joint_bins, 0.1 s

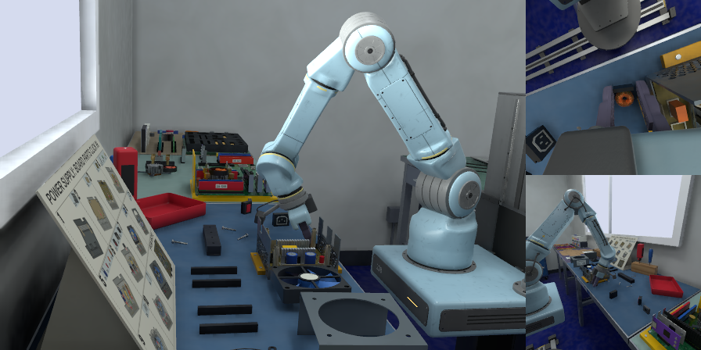R joints -19 36 -35 128 6 60 139, 368 -43 17, -43 7 -90, 17 99 0, 29. Torso joints 457. Base. Camera 693 1067 411, -18 -96 -21, -98 17 6

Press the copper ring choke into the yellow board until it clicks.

128 128 128 128 128 128 128 2 128 128 128 128
